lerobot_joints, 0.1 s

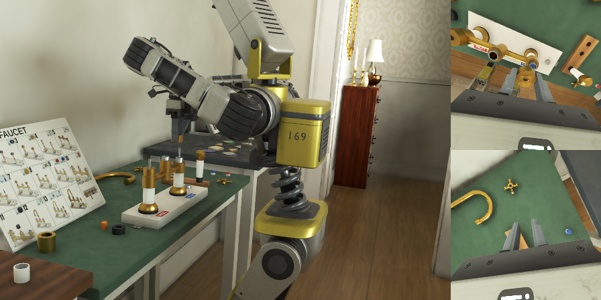R joints 120 73 -122 105 -102 68 50, 489 -400 183, 40 -11 -91, -26 -97 0, 24. L joints 115 -3 -100 89 -65 81 96, 352 -96 226, 0 1 -100, 15 -99 -1, 35. Torso joints 402. Base. Camera -290 1269 502, 32 -92 -20, -94 -34 6
{"right_j1.pos": 119.7, "right_j2.pos": 72.9, "right_j3.pos": -122.1, "right_j4.pos": 105.4, "right_j5.pos": -101.7, "right_j6.pos": 67.5, "right_j7.pos": 49.5, "right_grip.pos": 22, "left_j1.pos": 114.6, "left_j2.pos": -3.0, "left_j3.pos": -100.1, "left_j4.pos": 88.6, "left_j5.pos": -64.6, "left_j6.pos": 80.6, "left_j7.pos": 95.6, "left_grip.pos": 32, "t1.pos": 402.3, "forward.pos": 0.0, "left.pos": 0.0, "turn_left.pos": 0.0}

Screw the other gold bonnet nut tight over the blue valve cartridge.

{"right_j1.pos": 119.7, "right_j2.pos": 72.9, "right_j3.pos": -122.1, "right_j4.pos": 105.4, "right_j5.pos": -101.6, "right_j6.pos": 67.5, "right_j7.pos": 49.5, "right_grip.pos": 22, "left_j1.pos": 115.4, "left_j2.pos": -6.9, "left_j3.pos": -100.2, "left_j4.pos": 85.5, "left_j5.pos": -63.6, "left_j6.pos": 80.0, "left_j7.pos": 102.7, "left_grip.pos": 23, "t1.pos": 402.3, "forward.pos": -0.1, "left.pos": 0.1, "turn_left.pos": 0.0}
